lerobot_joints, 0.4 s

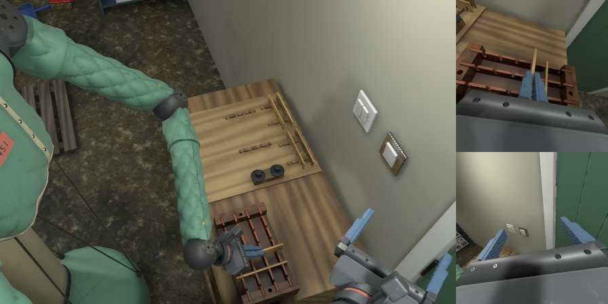R joints 45 32 -3 104 -100 66 -25, 879 -307 691, 65 75 -12, 76 -65 7, 110. L joints 43 17 -84 99 -10 -96 -84, 711 -78 94, 78 24 -57, 30 -95 0, 4. Torso joints 890. Camera 612 -566 1285, 1 58 -81, 100 -2 0
{"right_j1.pos": 44.5, "right_j2.pos": 32.4, "right_j3.pos": -3.5, "right_j4.pos": 104.0, "right_j5.pos": -99.9, "right_j6.pos": 65.6, "right_j7.pos": -24.6, "right_grip.pos": 100, "left_j1.pos": 43.2, "left_j2.pos": 16.6, "left_j3.pos": -84.3, "left_j4.pos": 99.4, "left_j5.pos": -10.4, "left_j6.pos": -95.9, "left_j7.pos": -83.9, "left_grip.pos": 4, "t1.pos": 890.2}

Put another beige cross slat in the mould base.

{"right_j1.pos": 44.5, "right_j2.pos": 32.4, "right_j3.pos": -3.5, "right_j4.pos": 104.0, "right_j5.pos": -99.9, "right_j6.pos": 65.6, "right_j7.pos": -24.6, "right_grip.pos": 100, "left_j1.pos": 42.6, "left_j2.pos": 16.3, "left_j3.pos": -84.7, "left_j4.pos": 97.8, "left_j5.pos": -11.2, "left_j6.pos": -95.0, "left_j7.pos": -83.0, "left_grip.pos": 0, "t1.pos": 890.3}
